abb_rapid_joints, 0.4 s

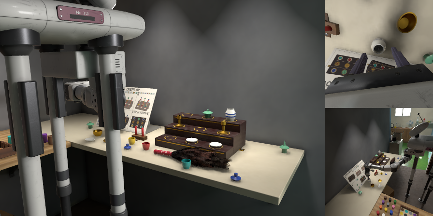R joints -80 89 88 69 91 91 159, 682 450 99, 0 0 -100, -53 85 0, 69. Torso joints 642. Base. Camera -444 -776 485, 78 59 -20, 60 -80 -2
MoveAbsJ [-80.2,88.9,88.5,69.5,91.5,91.3,159.0], vmax, fine, tool0;
g_MoveTo 69.4;
Set_torso [642.0];
Set_base [0.0,0.0,0.0];

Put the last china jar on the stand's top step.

MoveAbsJ [-80.0,87.8,89.4,69.3,92.5,90.0,158.9], vmax, fine, tool0;
